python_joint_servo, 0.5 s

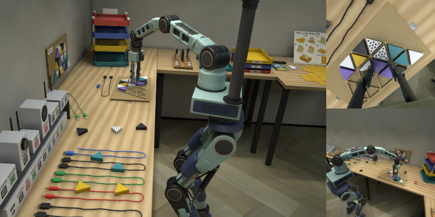R joints 40 71 -3 47 4 63 -26, 543 -439 60, 0 1 -100, -28 -96 -1, 52. Torso joints 360. Base. Camera -25 1461 788, 17 -89 -43, -97 -22 7
arm.servo_j([0.692, 1.231, -0.050, 0.825, 0.063, 1.092, -0.449])
arm.gripper.move(0.052)
torso.move(0.360)
base.move(0.000, 0.000, 0.000)

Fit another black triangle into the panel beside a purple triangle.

arm.servo_j([0.564, 1.025, -0.041, 1.194, 0.056, 0.934, -0.380])
arm.gripper.move(0.064)
